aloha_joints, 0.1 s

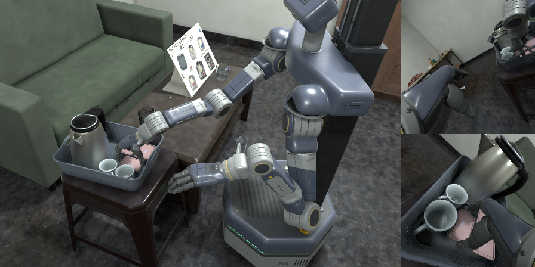R joints -30 65 -20 32 -15 -78 65, 648 82 552, 0 0 -100, 92 -39 0, 83, tips 15 -2 124, 24 96 126, 6 96 125, -10 41 62, -21 40 56. L joints 92 33 -53 130 50 -81 -4, 420 349 700, 41 0 -91, -91 0 -41, 96, tips 15 12 123, 21 -106 124, 4 -106 125, -13 -107 122, -28 -104 102. Torso joints 236. Base. Camera 425 1017 1477, -3 -77 -64, -100 2 3
[1.609, 0.571, -0.926, 2.274, 0.873, -1.422, -0.062, 1.00, 0.015, 0.012, 0.123, 0.021, -0.106, 0.124, 0.004, -0.106, 0.125, -0.013, -0.107, 0.122, -0.028, -0.104, 0.102, -0.519, 1.135, -0.341, 0.559, -0.269, -1.370, 1.135, 0.87, 0.015, -0.002, 0.124, 0.024, 0.096, 0.126, 0.006, 0.096, 0.125, -0.010, 0.041, 0.062, -0.021, 0.040, 0.056, 0.236, 0.000, 0.000, 0.000]

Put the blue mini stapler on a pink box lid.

[1.609, 0.570, -0.927, 2.274, 0.873, -1.422, -0.062, 1.00, 0.015, 0.012, 0.123, 0.021, -0.106, 0.124, 0.004, -0.106, 0.125, -0.013, -0.107, 0.122, -0.028, -0.104, 0.102, -0.519, 1.135, -0.341, 0.559, -0.269, -1.370, 1.135, 0.87, 0.015, -0.003, 0.124, 0.024, 0.096, 0.126, 0.006, 0.096, 0.125, -0.010, 0.041, 0.065, -0.022, 0.040, 0.059, 0.237, 0.000, 0.000, 0.000]
